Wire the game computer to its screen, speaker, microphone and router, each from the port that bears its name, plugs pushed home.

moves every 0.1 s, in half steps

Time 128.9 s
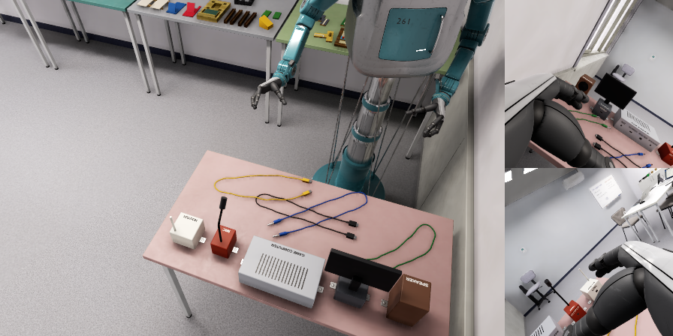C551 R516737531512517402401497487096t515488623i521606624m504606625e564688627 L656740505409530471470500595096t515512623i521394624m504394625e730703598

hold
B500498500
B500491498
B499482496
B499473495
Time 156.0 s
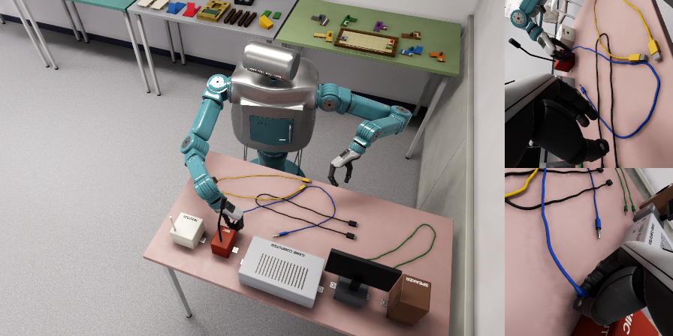C551 R478806433487599493595510472006t516537623i519558624m504558624e439773505 L586785469510591459597500523030t515476624i521431626m504431625e653766537

R485494488492492482500
R481496487486496467500
R481496487483500463500
R479496486483502463500
R478496488483502463500
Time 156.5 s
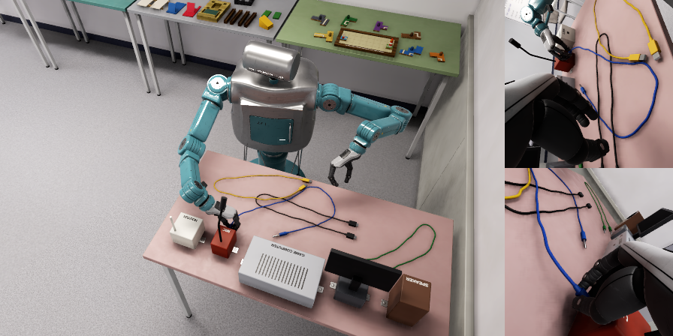C551 R476806431517597482595479476006t518538623i522559625m504558625e434780509 L586785469510591459597500523030t515476624i521431626m504431625e653766537

R482498491485502463500
R484498490486502467500t500532483
R487496486496504493500
R491494485505504520500
R496492484512502534500
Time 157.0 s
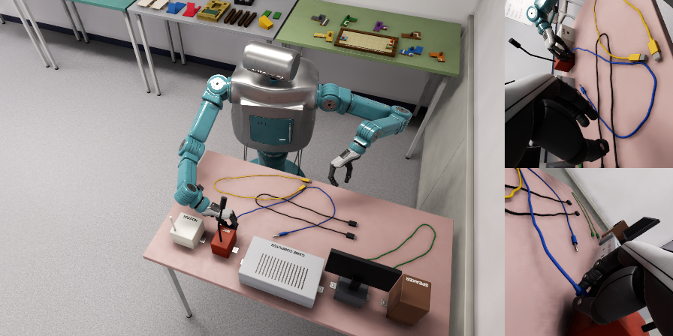C551 R476806430523595479593472476006t518538623i522559625m503559625e433783511 L586785469510591459597500523030t515476624i521431626m504431625e653766537

R498492485513502536500
R498492485511498538500
R498494485510496535500
R493494486507498522500t502533482m501488494
R491494487501500511500
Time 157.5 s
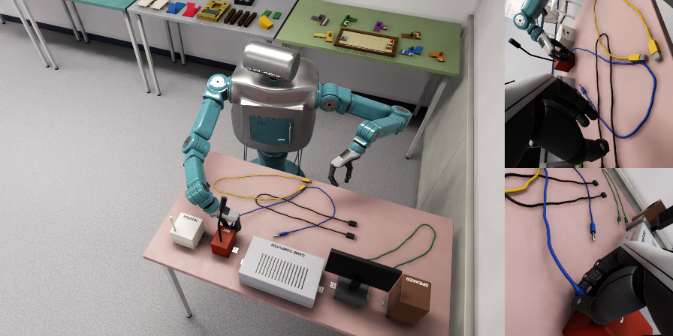C551 R476806429498599490598500478006t519538623i522559625m504558624e440772504 L586785469510591459597500523030t515476624i521431626m504431625e653766537

hold
hold
R494496492t500518493i498488496m501494498
R497498497t499500500i500499500m500499500
R497500497498502500500t500499500i500501500m500501500
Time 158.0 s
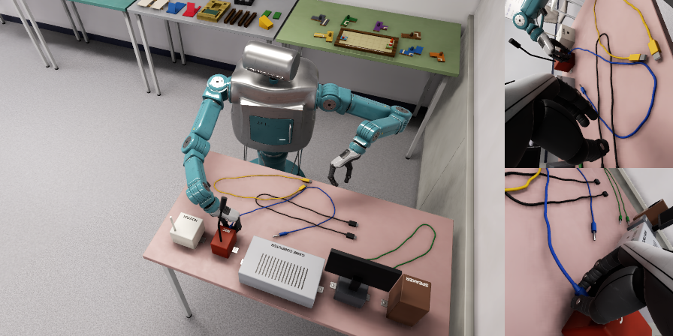C551 R476806429497599488598500478008t520536624i522561626m504559625e440772504 L585785469510591459597500523030t515476624i521431626m504431625e653766537

Rt500499500i500501500m499501500
Rt500499499i500501499m500501499
Rt499500499i500499499m500500499
R500494500t499496500i500503500m500504500
R501490504500502500500t499495500i500504500m500505500e487498503
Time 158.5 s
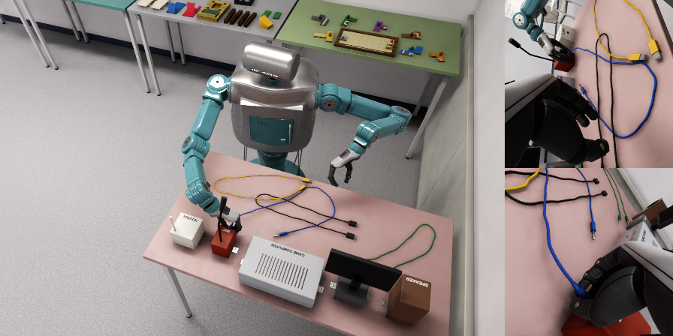C551 R476805429497599488597500478014t519534623i522563625m504562625e440772504 L585785469510591459597500523030t515476624i521431626m504431625e653766537

R504484509499510498500t498492501i499509500m500509500e477508511
R509482515498518493500t497493501i499505500m500506500e470522519
R518476517496526491500t497495501i499502500m500503501
R530474520494530490500
R548474523495534488500
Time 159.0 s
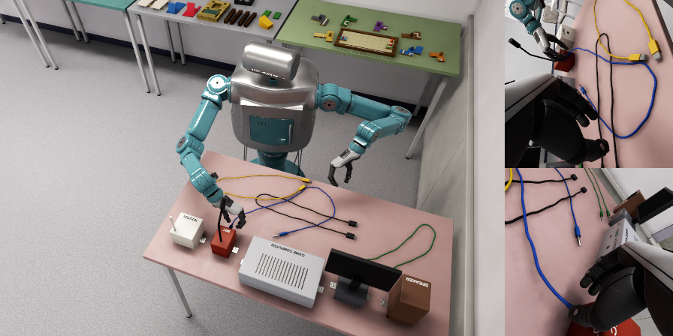C551 R481799433501599485591493458028t516526624i521569625m504569625e433777509 L585785469510591459597500523030t515476624i521431626m504431625e653766537

R561476522495534488500t499499500
R568480517495534488500
R573486512495534488500
R575494507495534488500
R574498502495532488500
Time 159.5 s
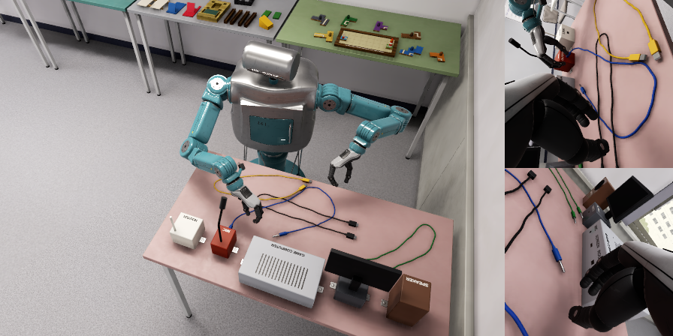C551 R499795437505598479572482433028t516525624i521569625m504569625e436784510 L585785469510591459597500523030t515476624i521431626m504431625e653766537

R573502498495532488500
R574504494495534488500
R571508487493534488500
R568512482493534488500
R555516477495534488500
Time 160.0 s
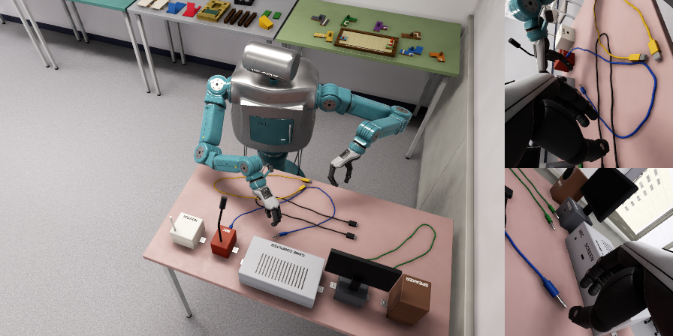C551 R518797434508596472546471416028t516525624i521569625m504569625e450789509 L585785469510591459597500523030t515476624i521431626m504431625e653766537

R539518475495534488500
R522514477494528490500
R511510482495522495500
R504506491497512497500
hold
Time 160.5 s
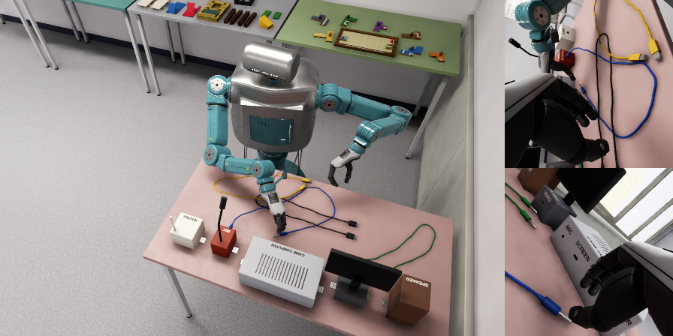C551 R523800429508594467527466410028t516525624i521569625m504569625e460792509 L585785469510591459597500523030t515476624i521431626m504431625e653766537

hold
hold
R507504498508500502500e505482489 L491490494496502499500
R514510495515500506500e513468481 L483482487494504500500e504454491
R514510493516500508500e518464480 L480478482494504500500e493496471
R514512495515500508500e517470484 L478478480494504500500e480536456
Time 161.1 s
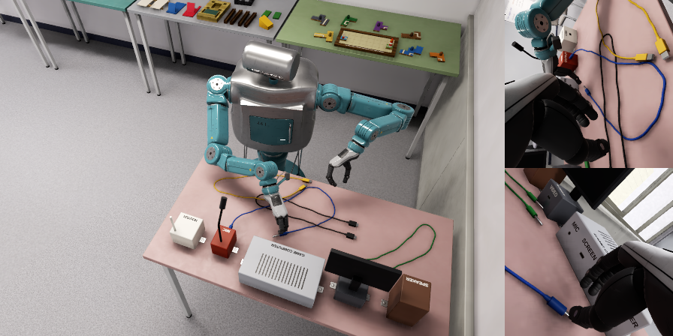C551 R525802428505597475528474407028t516525624i521569625m504569625e462787507 L583782467509589456598500521030t515476624i521431626m504431625e653762534

R512512495513500505500e516470486 L476476480494504500500
R511512497515500506500e518468486 L474472479494504499500
R514516495519500507500e525458484 L460458469492506500500
R514526493522500510500e535454484 L445444455488508499500
R510526494522502510500e534458488 L439436449488508499500
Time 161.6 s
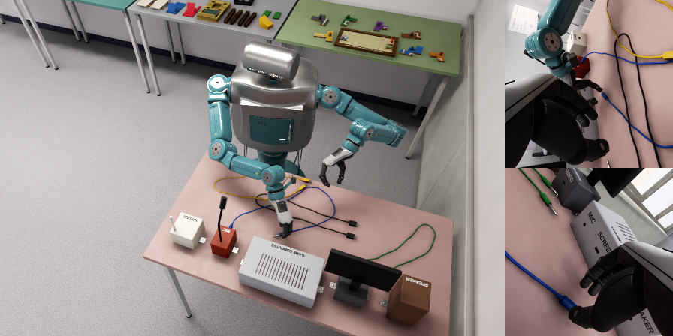C551 R528807428498600491529492405028t516525624i521569625m504569625e469777503 L573772459507586449599501516030t515476624i521431626m504431625e643770516

R505522497517502506500t500502500i500497500m500497500e527470492 L438434451488508499500
R502520499t500503500i500499500m500498500e511488497 L440436452488508499500
R500520500502500500500t500507498i500496499m500497499e500498500 L441436450486508498500
R500520500t499504500i500496500m500497500e496502499 L439436449486508498500
R500518500t500502500i500499500m500498500e496500499 L439436449487508501500
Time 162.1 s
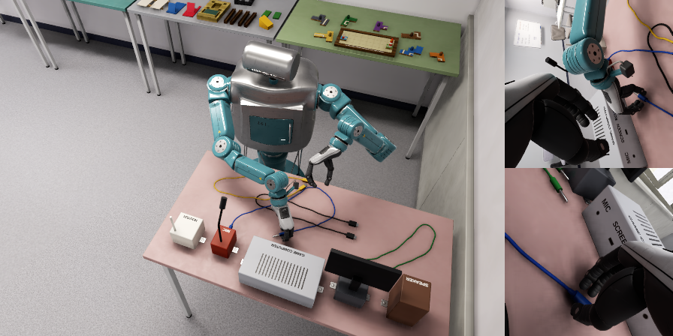C551 R528812428494600499528500404020t515531623i521565625m504565625e472773502 L557755445505580440600501509030t515476624i521431626m504431625e624765495

Rt500504499i500497499m500498499 L441436450487508501500
Rt500502501i500498501m500496500 L440436452487506501500
R498498500t500502501m500496500 L440438452488506499500
R498488500500498500500t500501501i500498501m500496501e493488494 L441438450488508499500
R500476502500488500500t500504500i500494500m500495500e484476492 L441436450487508501500
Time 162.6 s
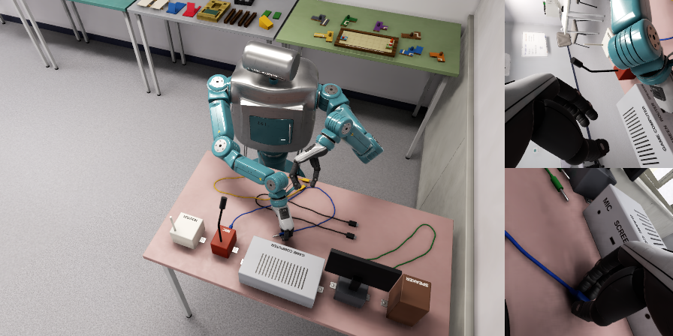C551 R528812428495600498529500404013t515533625i521562626m504560625e471772501 L541738431501574432600501502030t515476624i521431626m504431625e606754484

R503466505500478500500t500505500i500494500m500495500e478470490 L442438452485508500500
R503458511500470500500t500505500i500494500m500495500e473468491 L449446458486508498500
R504456516500466500500t500505500i500494500m500495500e469466492 L459458465488508499500
R507456520500464500500t500505500i500494500m500495500e469466492 L471470474490506499500
R508460527500462500500t500505500m500496500e470468495 L481480485492504500500
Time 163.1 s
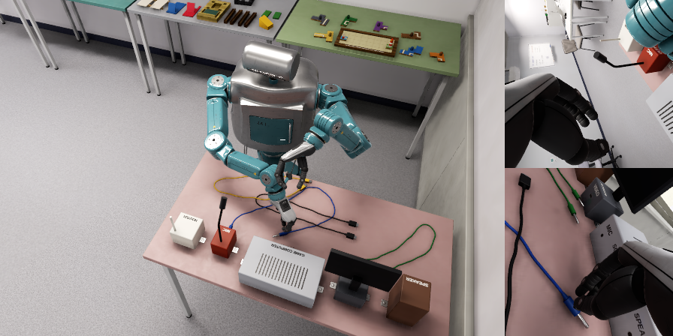C551 R530802431495600496553500415000t515540625i521553626m504553626e464764499 L529725421496566425600500495030t515476624i521431626m504431625e592743481

R508466533502462500500t500505498i499494498m500497499e472472497 L492490492
R511470538502462500500t501510497i499492497m500496499e478480498
R512478540500464500500t500507498i499494498m500498499
R514482543500464498500t501504499i500497499 L500500500
R513486545502464500500t501503499i500497499m501500500
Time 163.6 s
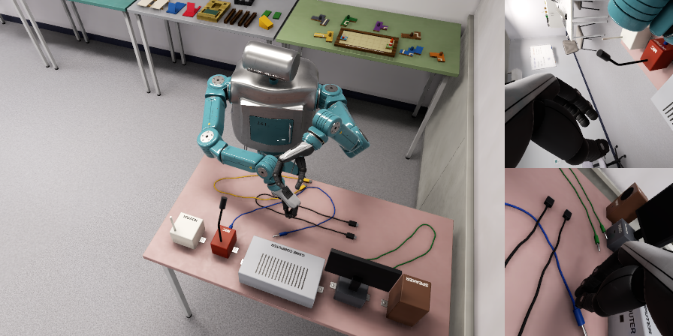C551 R532795441496600495578500438000t515542624i521551626m504549625e457760499 L528724419496565424600500494030t515476624i521431626m504431625e591742481

R515490547502462500500
R515496547500462500500t500503499
R513500545500464500500
R513502538502464500500
R511504532502464500500
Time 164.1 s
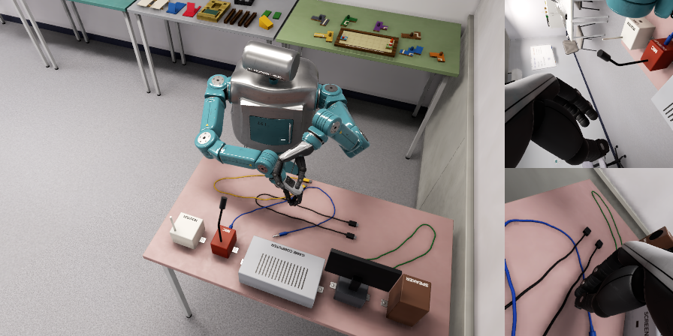C551 R536793453498600494595500468000t515542624i521551626m505550625e456762499 L527724419496565424600500494030t515476624i521431626m504431625e591742481

R507506522502470500500
R504506516500478498500
R502504507500488498500
hold
R500500500
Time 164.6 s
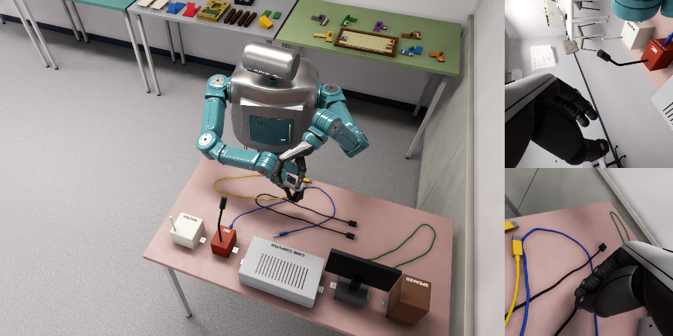C551 R537794456499600494599500485000t515542624i521551626m505550625e457764499 L527724419496565424600500494030t515476624i521431626m504431625e591742481

hold
hold
hold
hold
hold
hold
hold
Ri500498499
hold
hold
Ri500497499
hold
hold
Ri499497499
hold
Rt500504499
hold
hold
Rt500503499
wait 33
Rt501504499i500496499
hold
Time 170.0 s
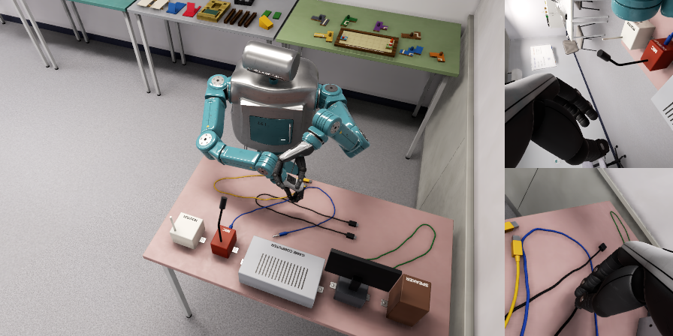C551 R537794456499600494599500485000t515542624i522552626m505550625e457764499 L527724419496565424600500494030t515476624i521431626m504431625e591742481

hold
Rt500503499i499497499
Rt500502499
hold
Rt500503499
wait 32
R497500495499508498500i500498499
R492502490495520495500t500499500i500502500m499503500
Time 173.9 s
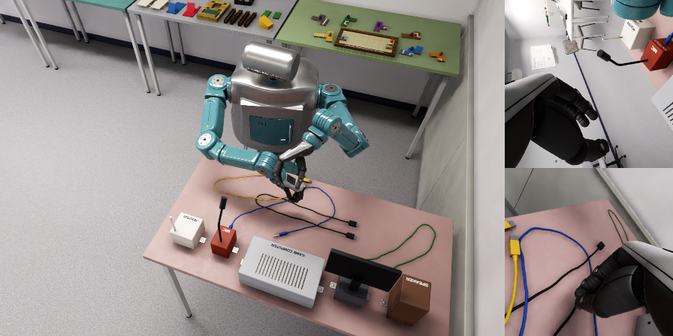C551 R537794455500600493598499480000t515541624i521551626m505550625e456764499 L528724419496565424600500494030t515476624i521431626m504431625e591742481

R488504482494530492500t500491500i501511501m499511501
R487506478494534490500t500484500i501516501m500515500
R485508471494536490500t500485500i500515500m500515500e472506505
R482508466494536490500t500491500i499508499
R478506464492536490500
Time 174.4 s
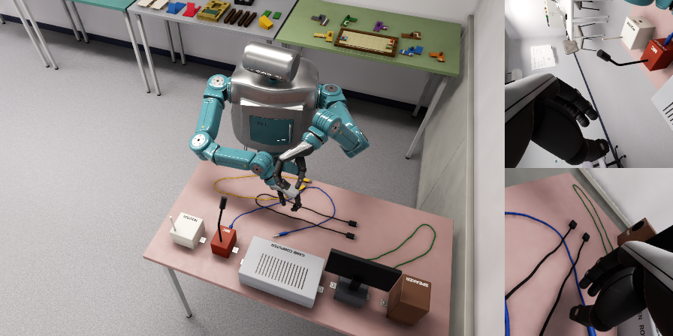C551 R533796448505599487587489451027t515526624i521568626m504568625e449766500 L527724419496565424600500494030t515476624i521431626m504431625e591742481

R478508464492536490500
R480508466492536490500
R480508466494538490500
R480508464494538490500
R480508464492536490500
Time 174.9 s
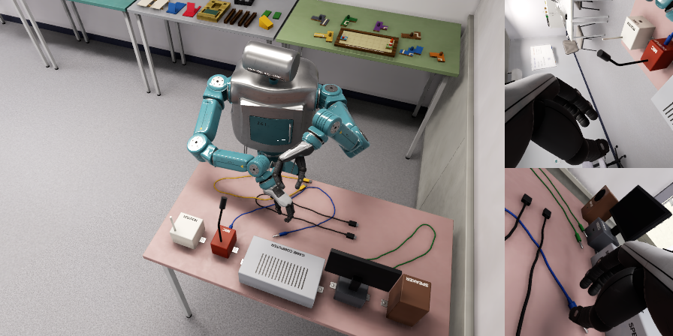C551 R528798438509597479564478426028t515525625i521568626m504568625e446770502 L527724419496565424600500494030t515476624i521431626m504431625e591742481

R480508464492536490500
R482508466492538490500
R485508471492538490500
R487506476492536492500
R490504481494530492500
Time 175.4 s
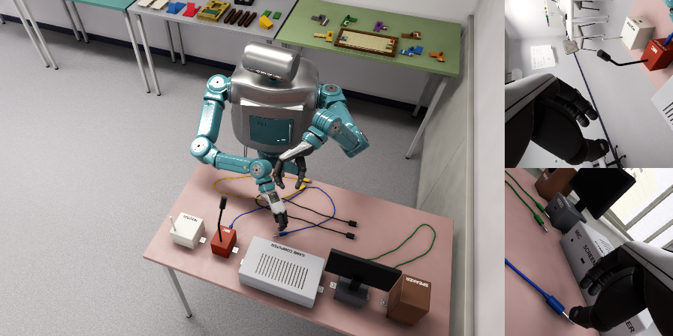C551 R523800430509595469534468412028t515525625i521568626m504568625e448776503 L527724419496565424600500494030t515476624i521431626m504431625e591742481

R493502488496524493500
R497502495
R500500498500504500500
hold
R500500500
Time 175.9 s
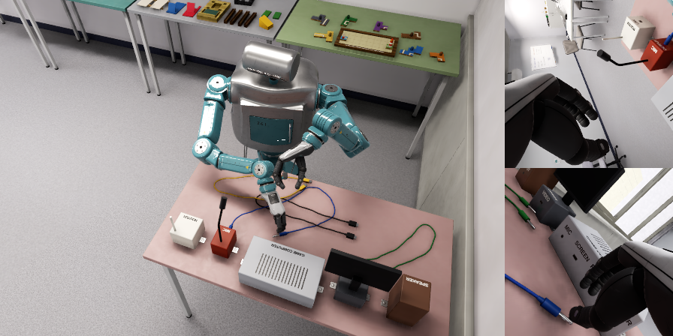C551 R523800429508594468526467409028t515525625i521568626m504568625e450777503 L527724419496565424600500494030t515476624i521431626m504431625e591742481

hold
R507506498505500503500
R514510495515500508500
R520516495520500509500e541470486
R522520495524500510500
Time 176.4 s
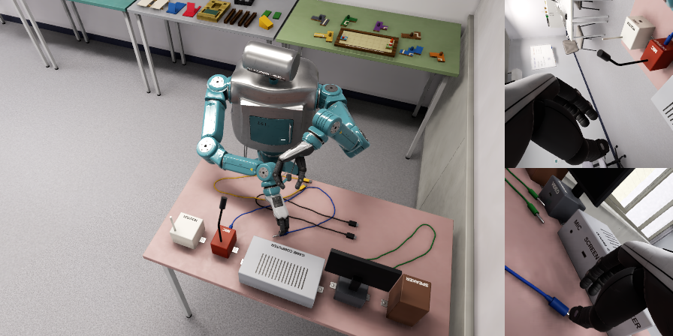C551 R526803428503598478527478406028t515525625i521568626m504568625e455774502 L528724419496565424600500494030t515476624i521431626m504431625e591742481

R520524495526500511500e553464487
R516526494526500511500e552462489
R510526494522500510500e545468493
R507522498516500508500t500503500i500498500m500497500e536478497
R504522499509500504500t501506499i500496499m500498499e521490499
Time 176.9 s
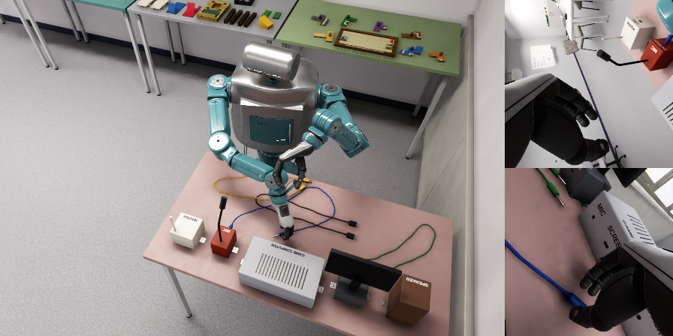C551 R529809428494600498528500404026t515526625i521567626m504567625e468766500 L528724419496565424600500494030t515476624i521431626m504431625e591742481

R500522500t500504500i500497500m500498500e506498500
R498520500t500502500i500498500e498500500
R500518500t500505499i500496499m500498500e498500500
R500512500t500500499i500499500m500499500
Rt500505499i500496499m500498499
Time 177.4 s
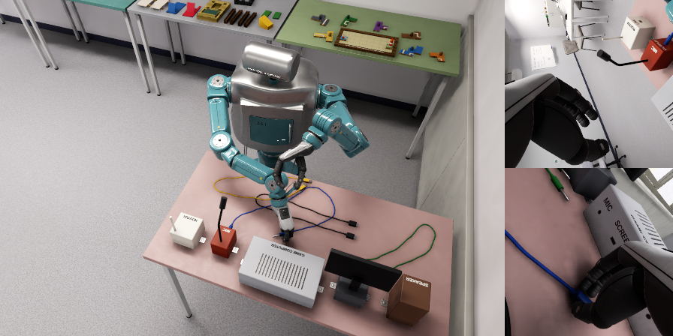C551 R529813428494600498528500404018t515531623i521563625m504565625e469765499 L528724420496565424600500494030t515476624i521431626m504431625e591742481

Rt501509498i500494499m500497499
Rt501509498
Rt501508497i500494498m500497499
R500504502t501507498i500493498
R500500502t501508498i500492498m500497499
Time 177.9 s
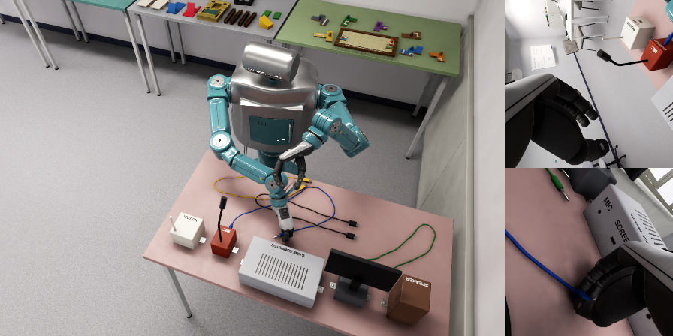C551 R529813428494600498528500404009t516537623i521560624m504562624e468765499 L527724419496565424600500494030t515476624i521431626m504431625e591742481

R500492502502498500500e499486498
R498480501500490500500e489474495
R498470501500480500500t501509497i499492497m500497499e481468495
R499466506500472500500e474470496
R496462507500468500500t501510497m500497500e472476497
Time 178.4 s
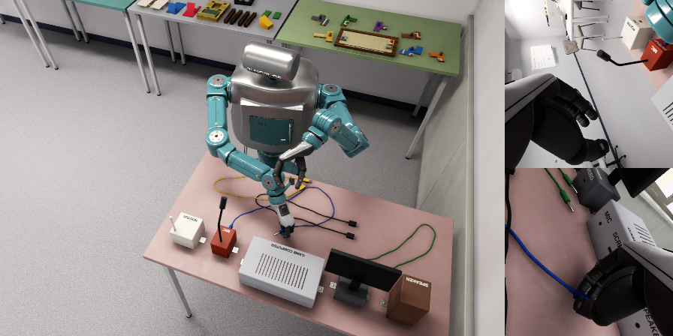C551 R528807428494600497543500410009t515537623i521559625m504561624e465759498 L528724419496565424600500494030t515476624i521431626m504431625e591742481

R495462513500464500500e469482498
R494462517500464500500
R493464521500464500500
R490468524500464500500
R489474528502464500500
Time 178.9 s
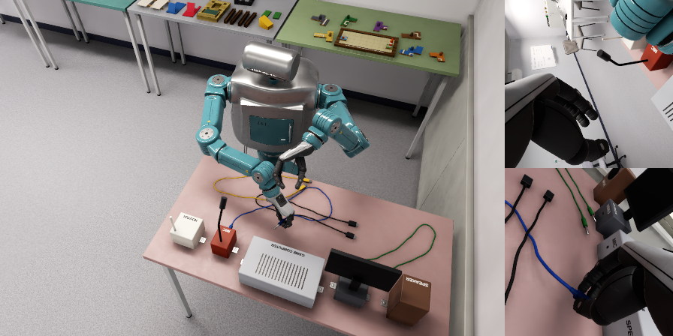C551 R526797434495600495570500429008t515537623i521559625m504561625e456756498 L527724419496565424600500494030t515476624i521431626m504431625e591742481

R488478532502464500500
R487482534500464500500
R485486535500466498500
R484490537502466500500
R486492538502464500500
